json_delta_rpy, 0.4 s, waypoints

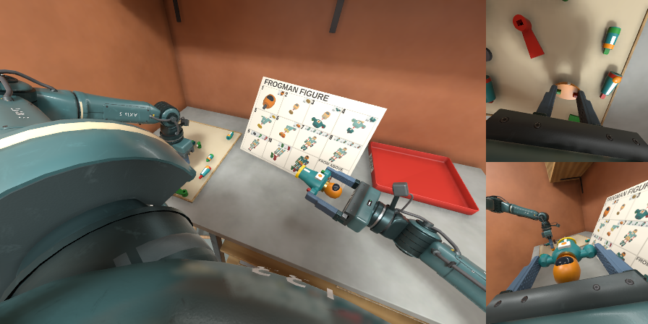R 441 148 154, -10 99 5, 100 10 1, 102. L 254 569 40, -1 0 -100, 33 -94 0, 38. Base. Head 47 44. Camera 85 60 527, 49 53 -69, 73 -68 0

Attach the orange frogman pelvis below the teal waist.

{"right": {"position": {"x": -0.8, "y": 0.7, "z": 0.5}, "rotation": {"roll": 0.1, "pitch": 0.0, "yaw": 0.0}, "grip": 0.83}, "left": {"position": {"x": 1.1, "y": -1.7, "z": 18.3}, "rotation": {"roll": 0.2, "pitch": 0.0, "yaw": -0.8}, "grip": 0.00}, "base": {"forward": -0.5, "left": -0.2, "turn_left": 0.0}}
